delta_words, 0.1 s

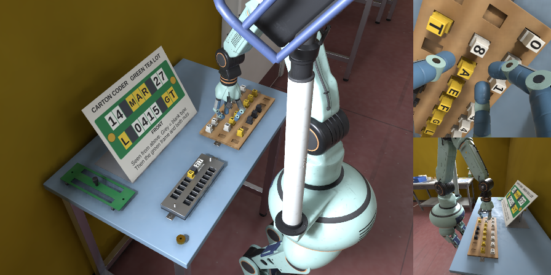R 73 973 1095, -1 100 -1, -86 0 51, 31, tips 0 -40 147, 14 8 147, -13 8 146. Base. Camera 1049, 0 71 71, 100 0 0

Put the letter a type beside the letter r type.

R right 11 down 17 away 21 tipaway 0t500499500i500500500m500501499
